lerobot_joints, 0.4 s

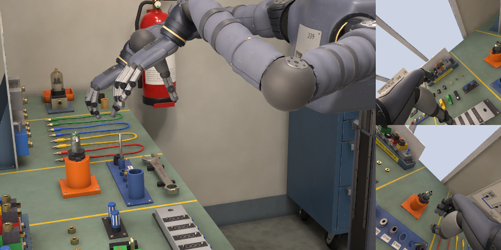R joints 74 60 -79 108 50 -61 46, 589 -269 191, 8 -5 -100, 99 14 7, 26, tips 15 26 124, 21 67 125, 4 68 126, -12 68 122, -27 70 109. L joints 86 37 -67 112 59 -98 66, 542 117 334, 0 0 -100, -100 0 0, 96, tips 15 12 123, 21 -106 124, 4 -106 125, -13 -107 122, -28 -104 102. Torso joints 690. Base. Camera 775 1385 697, -23 -92 -31, -97 25 -2
{"right_j1.pos": 73.7, "right_j2.pos": 60.0, "right_j3.pos": -78.8, "right_j4.pos": 107.8, "right_j5.pos": 50.1, "right_j6.pos": -61.1, "right_j7.pos": 46.5, "right_grip.pos": 28, "right_thumb_x.pos": 15.0, "right_thumb_y.pos": 26.0, "right_thumb_z.pos": 124.4, "right_index_x.pos": 20.8, "right_index_y.pos": 67.3, "right_index_z.pos": 125.5, "right_middle_x.pos": 4.1, "right_middle_y.pos": 67.6, "right_middle_z.pos": 125.7, "right_ring_x.pos": -12.1, "right_ring_y.pos": 68.0, "right_ring_z.pos": 121.7, "right_little_x.pos": -27.4, "right_little_y.pos": 70.1, "right_little_z.pos": 109.5, "left_j1.pos": 86.3, "left_j2.pos": 36.9, "left_j3.pos": -67.1, "left_j4.pos": 112.0, "left_j5.pos": 59.2, "left_j6.pos": -97.7, "left_j7.pos": 66.4, "left_grip.pos": 100, "left_thumb_x.pos": 15.1, "left_thumb_y.pos": 12.0, "left_thumb_z.pos": 123.1, "left_index_x.pos": 21.1, "left_index_y.pos": -105.7, "left_index_z.pos": 124.2, "left_middle_x.pos": 4.0, "left_middle_y.pos": -106.2, "left_middle_z.pos": 125.3, "left_ring_x.pos": -12.5, "left_ring_y.pos": -106.9, "left_ring_z.pos": 121.5, "left_little_x.pos": -28.1, "left_little_y.pos": -104.4, "left_little_z.pos": 102.2, "t1.pos": 689.8, "forward.pos": 0.0, "left.pos": 0.0, "turn_left.pos": 0.0}

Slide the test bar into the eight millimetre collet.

{"right_j1.pos": 67.2, "right_j2.pos": 65.5, "right_j3.pos": -79.2, "right_j4.pos": 117.3, "right_j5.pos": 36.2, "right_j6.pos": -66.9, "right_j7.pos": 66.0, "right_grip.pos": 22, "right_thumb_x.pos": 15.1, "right_thumb_y.pos": 27.9, "right_thumb_z.pos": 124.2, "right_index_x.pos": 20.8, "right_index_y.pos": 65.5, "right_index_z.pos": 125.2, "right_middle_x.pos": 4.2, "right_middle_y.pos": 65.2, "right_middle_z.pos": 124.7, "right_ring_x.pos": -12.1, "right_ring_y.pos": 65.9, "right_ring_z.pos": 121.7, "right_little_x.pos": -27.4, "right_little_y.pos": 68.1, "right_little_z.pos": 109.5, "left_j1.pos": 86.3, "left_j2.pos": 36.8, "left_j3.pos": -67.1, "left_j4.pos": 112.0, "left_j5.pos": 59.1, "left_j6.pos": -97.7, "left_j7.pos": 66.4, "left_grip.pos": 100, "left_thumb_x.pos": 15.1, "left_thumb_y.pos": 12.0, "left_thumb_z.pos": 123.1, "left_index_x.pos": 21.1, "left_index_y.pos": -105.7, "left_index_z.pos": 124.2, "left_middle_x.pos": 4.0, "left_middle_y.pos": -106.2, "left_middle_z.pos": 125.3, "left_ring_x.pos": -12.5, "left_ring_y.pos": -106.9, "left_ring_z.pos": 121.5, "left_little_x.pos": -28.1, "left_little_y.pos": -104.4, "left_little_z.pos": 102.2, "t1.pos": 689.8, "forward.pos": -0.1, "left.pos": 0.0, "turn_left.pos": 0.0}
